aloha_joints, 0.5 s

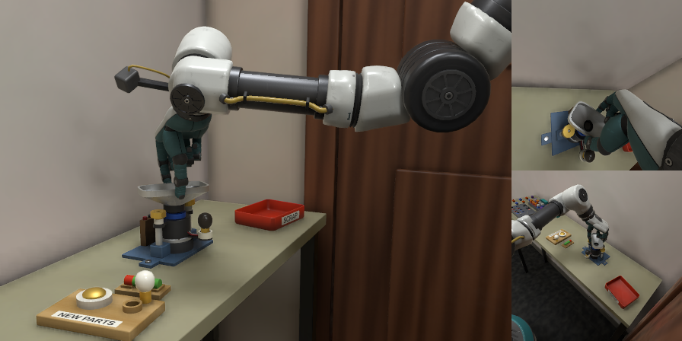R joints 27 16 67 -18 -76 60, 535 -453 109, 0 0 -100, 44 -90 0, 30, tips 15 15 124, 14 77 125, 6 44 69, -10 40 61, -21 40 55. Torso joints 452. Base. Camera 412 359 284, -1 -98 -18, -100 1 0
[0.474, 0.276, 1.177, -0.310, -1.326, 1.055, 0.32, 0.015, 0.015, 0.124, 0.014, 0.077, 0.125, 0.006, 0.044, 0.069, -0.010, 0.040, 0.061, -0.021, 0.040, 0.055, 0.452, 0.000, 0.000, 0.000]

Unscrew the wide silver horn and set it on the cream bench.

[0.475, 0.277, 1.187, -0.308, -1.336, 1.051, 0.16, 0.016, 0.037, 0.120, 0.017, 0.055, 0.120, 0.006, 0.044, 0.063, -0.009, 0.041, 0.057, -0.021, 0.041, 0.052, 0.452, 0.000, 0.000, 0.000]
